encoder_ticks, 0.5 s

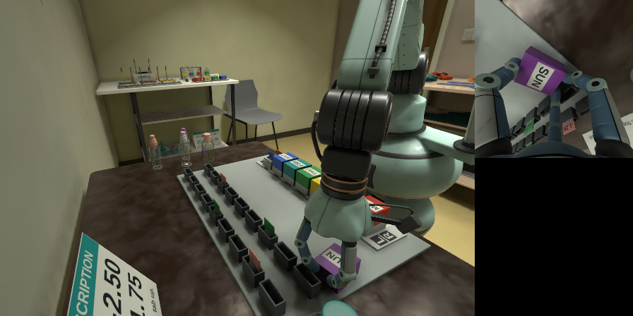R joints -42 45 85 -7 45 21, 409 392 44, 0 0 -100, 90 43 0, 53, tips 0 -61 149, 17 13 147, -17 13 147. Torso joints 287. Base. Camera 607 656 376, -17 -90 -40, -98 19 -3
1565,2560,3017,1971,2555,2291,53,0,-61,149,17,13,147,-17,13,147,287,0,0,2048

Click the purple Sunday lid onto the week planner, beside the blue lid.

1568,2482,3035,1978,2613,2278,38,0,-36,146,16,-2,145,-17,-1,143,287,0,0,2048
